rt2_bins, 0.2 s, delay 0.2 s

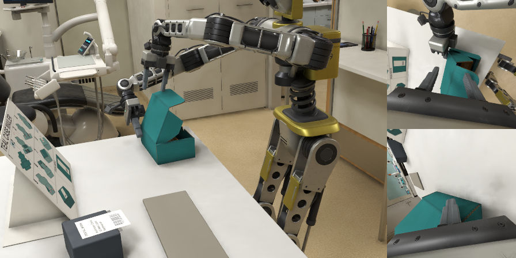R 578 -78 903, -11 76 -64, 10 -63 -77, 0. L 507 -94 1069, 25 4 -97, -96 -14 -26, 59. Base. Camera 700 1446 1502, -19 -91 -36, -97 23 -5

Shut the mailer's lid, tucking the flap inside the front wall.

0 128 128 128 128 128 128 255 122 127 111 128 127 128 130 128 128 128
